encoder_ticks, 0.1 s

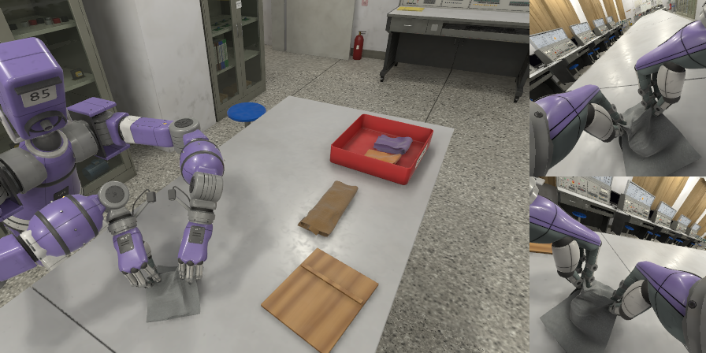R joints 126 31 -87 112 49 -106 122, 576 -89 866, 21 11 -97, 72 -69 7, 0, tips 16 36 125, 22 50 125, 3 51 126, -13 47 122. L joints 128 20 -90 64 116 -55 -17, 637 -41 866, -16 -18 -97, -53 85 -7, 0, tips 13 -40 124, 23 -50 126, 4 -50 126, -13 -46 122. Torso joints 262. Base. Camera 1104 -385 1543, -44 68 -59, 85 52 -4
3479,2402,1063,3323,2605,847,3434,0,16,36,125,22,50,125,3,51,126,-13,47,122,3507,2271,1019,2775,3363,1428,1850,0,13,-40,124,23,-50,126,4,-50,126,-13,-46,122,262,0,0,2048

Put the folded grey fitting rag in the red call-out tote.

3534,2406,1054,3310,2663,870,3412,0,18,63,113,19,33,117,4,43,122,-13,47,122,3541,2268,1017,2768,3366,1402,1881,0,18,-64,113,19,-33,118,5,-41,121,-13,-47,122,261,0,0,2048
